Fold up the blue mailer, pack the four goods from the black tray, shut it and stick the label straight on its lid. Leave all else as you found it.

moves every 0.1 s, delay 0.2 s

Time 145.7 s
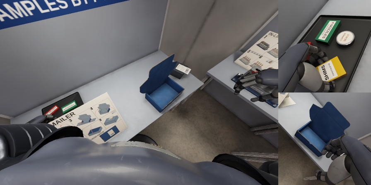C559 R605578295500600500423500564040t515519624i521574625m504574625r488575622l473577609e634534204 L357662288521598499497500400047t515489625i524427626m506426625r490460566l479461560e374565212

Lt501487499i500503499m500505499r500500497l501500497
Lt501487499i499505499
L500497500t501487498i499507499m500507498r500500497l501499497
L500482500i499508499m499508498r500500497l501500497
L504467502500502500500
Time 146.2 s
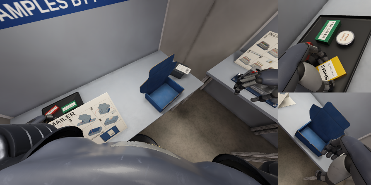C559 R605578295500600500423500564040t515519624i521574625m504574625r488575622l473577609e634534204 L357662288521598499497500400046t515487625i524426625m507426625r490460563l479461557e374564212

L520467510497507499500r500500497l500500498
R501500500 L536475518495512497500
L545483524495513497500t501487499i500506499m500506499r500499497l500500498
L548487525496512497500
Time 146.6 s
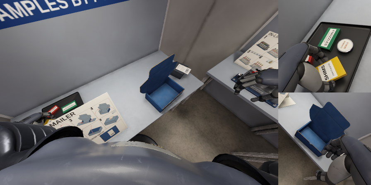C559 R605578295500600500423500564040t515519624i521574625m504574625r488575622l473577609e634534205 L360651289521598496492498400045t515488624i523427625m506427625r490460560l479461554e373556212

L549488524496511497500r500499498l500499498
L548487523496511497500
L548487523497510498500
L548487524497509498500m500506498r500499499l500499499
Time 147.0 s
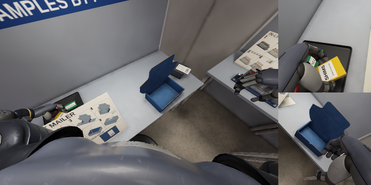C559 R605578295500600500423500564040t515519624i521574625m504574625r488575622l473577609e634534204 L384644300524596484471491405045t515488624i524427625m506427626r490459557l479460552e367545226

L549487524497509498500
L549486524497509499500
L548485524497509499500r499498499l500499500
L548483523497508500500
